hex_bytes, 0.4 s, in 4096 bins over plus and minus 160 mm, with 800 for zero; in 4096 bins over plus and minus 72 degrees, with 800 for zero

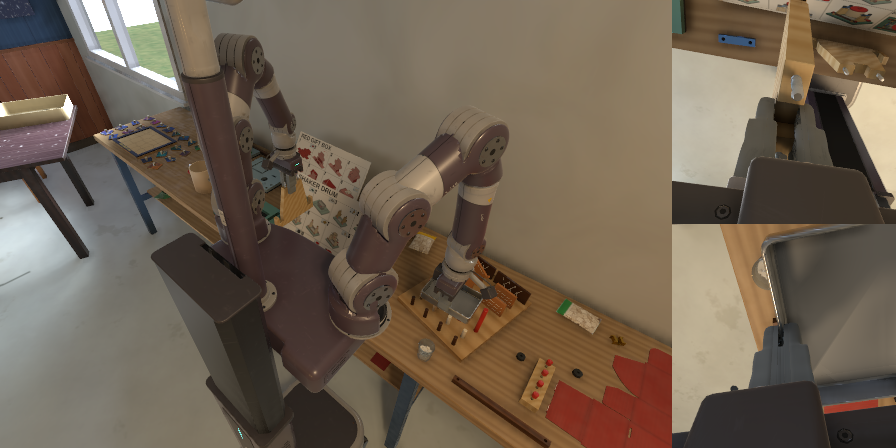R 287 746 544, 0 100 0, 65 0 76, 2. L -152 647 927, 0 100 -1, 76 0 -65, 16. Base. Camera 993, 0 65 76, 100 0 0

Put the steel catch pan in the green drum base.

8088037FF800800800FFF8047F8803800800800FFF7FBE8D800
